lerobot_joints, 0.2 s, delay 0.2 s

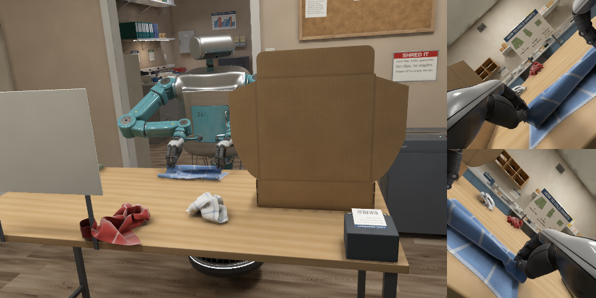R joints 68 30 -99 130 -10 -104 98, 457 -89 39, 45 -3 -89, 89 -7 45, 0, tips 12 49 120, 21 54 124, 5 57 125. L joints 73 45 -105 135 -14 -88 99, 465 132 41, 48 -4 -88, -87 6 -48, 0, tips 15 -49 121, 22 -56 126, 5 -52 124. Torso joints 255. Base. Camera 1922 568 536, -93 -27 -27, -26 96 -7
{"right_j1.pos": 67.6, "right_j2.pos": 30.3, "right_j3.pos": -98.6, "right_j4.pos": 130.1, "right_j5.pos": -10.2, "right_j6.pos": -104.3, "right_j7.pos": 97.6, "right_grip.pos": 0, "right_thumb_x.pos": 12.2, "right_thumb_y.pos": 49.3, "right_thumb_z.pos": 120.4, "right_index_x.pos": 20.9, "right_index_y.pos": 53.6, "right_index_z.pos": 124.5, "right_middle_x.pos": 4.6, "right_middle_y.pos": 57.5, "right_middle_z.pos": 125.4, "left_j1.pos": 72.6, "left_j2.pos": 44.8, "left_j3.pos": -104.5, "left_j4.pos": 135.1, "left_j5.pos": -13.9, "left_j6.pos": -88.1, "left_j7.pos": 98.6, "left_grip.pos": 0, "left_thumb_x.pos": 15.3, "left_thumb_y.pos": -48.9, "left_thumb_z.pos": 121.1, "left_index_x.pos": 22.1, "left_index_y.pos": -56.0, "left_index_z.pos": 125.5, "left_middle_x.pos": 5.1, "left_middle_y.pos": -52.1, "left_middle_z.pos": 124.5, "t1.pos": 255.5, "forward.pos": 0.0, "left.pos": 0.0, "turn_left.pos": 0.0}

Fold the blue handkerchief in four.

{"right_j1.pos": 65.3, "right_j2.pos": 28.7, "right_j3.pos": -100.0, "right_j4.pos": 128.5, "right_j5.pos": -12.8, "right_j6.pos": -105.8, "right_j7.pos": 99.0, "right_grip.pos": 0, "right_thumb_x.pos": 19.2, "right_thumb_y.pos": 74.1, "right_thumb_z.pos": 106.0, "right_index_x.pos": 19.7, "right_index_y.pos": 32.0, "right_index_z.pos": 113.3, "right_middle_x.pos": 5.1, "right_middle_y.pos": 43.6, "right_middle_z.pos": 118.2, "left_j1.pos": 71.5, "left_j2.pos": 45.7, "left_j3.pos": -107.5, "left_j4.pos": 132.7, "left_j5.pos": -18.3, "left_j6.pos": -84.7, "left_j7.pos": 100.8, "left_grip.pos": 0, "left_thumb_x.pos": 19.9, "left_thumb_y.pos": -75.1, "left_thumb_z.pos": 105.6, "left_index_x.pos": 19.3, "left_index_y.pos": -30.1, "left_index_z.pos": 112.4, "left_middle_x.pos": 4.9, "left_middle_y.pos": -41.9, "left_middle_z.pos": 119.0, "t1.pos": 255.6, "forward.pos": 0.2, "left.pos": -0.3, "turn_left.pos": 0.0}
